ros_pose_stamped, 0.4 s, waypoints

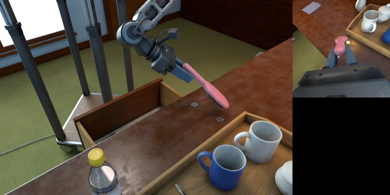R 516 -589 166, 78 6 -62, 7 -100 -1, 28. Camera 499 -1215 580, -15 76 -63, 99 15 -5
pose: {position: {x: 0.5161, y: -0.5894, z: 0.1663}, orientation: {x: -0.901, y: -0.029, z: -0.433, w: 0.021}}
gripper: {position: 0.0278}

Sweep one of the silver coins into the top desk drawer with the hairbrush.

pose: {position: {x: 0.5395, y: -0.6185, z: 0.1424}, orientation: {x: -0.900, y: -0.028, z: -0.434, w: 0.020}}
gripper: {position: 0.0004}
